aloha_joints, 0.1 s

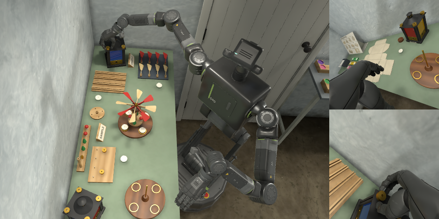R joints 79 113 -102 62 122 -38 -28, 157 -826 178, 0 0 -100, 82 -58 0, 25, tips 15 27 124, 24 67 125, 6 67 125, -10 40 66, -21 39 59. L joints 56 40 -37 116 44 -102 45, 483 203 287, 0 0 -100, -100 0 0, 96, tips 15 12 123, 21 -106 124, 4 -106 125, -13 -107 122, -28 -104 102. Torso joints 362. Base. Camera 939 374 1521, -45 -37 -81, -74 67 10
[0.972, 0.691, -0.647, 2.018, 0.762, -1.787, 0.792, 1.00, 0.015, 0.012, 0.123, 0.021, -0.106, 0.124, 0.004, -0.106, 0.125, -0.013, -0.107, 0.122, -0.028, -0.104, 0.102, 1.387, 1.965, -1.779, 1.087, 2.121, -0.668, -0.487, 0.26, 0.015, 0.027, 0.124, 0.024, 0.067, 0.125, 0.006, 0.067, 0.125, -0.010, 0.040, 0.066, -0.021, 0.039, 0.059, 0.362, 0.000, 0.000, 0.000]

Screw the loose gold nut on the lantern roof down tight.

[0.972, 0.691, -0.647, 2.018, 0.761, -1.787, 0.792, 1.00, 0.015, 0.012, 0.123, 0.021, -0.106, 0.124, 0.004, -0.106, 0.125, -0.013, -0.107, 0.122, -0.028, -0.104, 0.102, 1.637, 1.881, -1.890, 0.822, 2.292, -0.961, -1.027, 0.19, 0.015, 0.030, 0.124, 0.024, 0.062, 0.125, 0.006, 0.063, 0.125, -0.010, 0.040, 0.067, -0.021, 0.039, 0.060, 0.362, 0.000, 0.000, 0.000]
